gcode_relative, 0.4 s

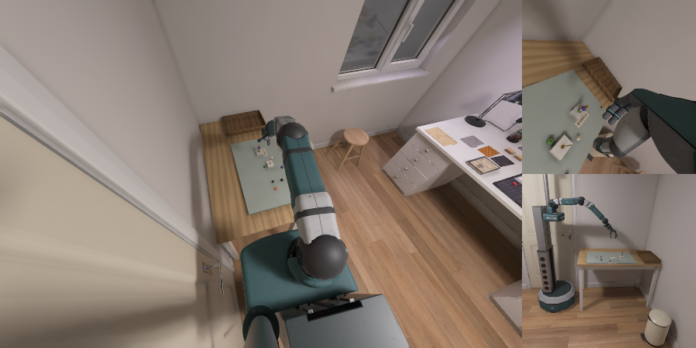R 799 -44 307, 2 -15 -99, 99 13 0, 36, tips 15 21 124, 24 72 125, 6 73 125. Base. Camera 10 159 1121, 55 -11 -83, -20 -98 0

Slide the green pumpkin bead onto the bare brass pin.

G91 G1 X0.0 Y0.1 Z-27.5 A0.0 B0.0 C0.0 S36.1
